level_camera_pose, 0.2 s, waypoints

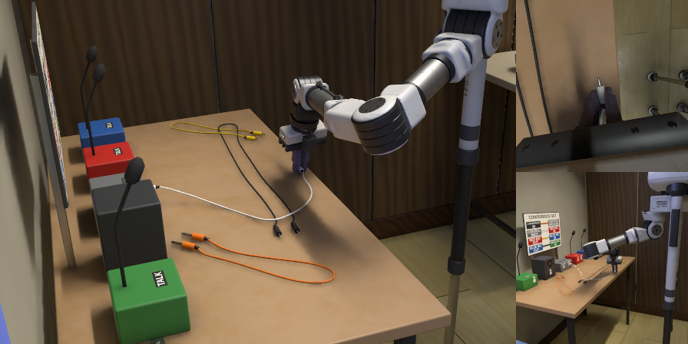R 69 689 1562, -10 97 22, 91 0 42, 11. Base. Camera 703, -2 41 91, 100 5 0
R517672640490597522591500542011 B500500500

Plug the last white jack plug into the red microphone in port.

R517671640490597522591499542000
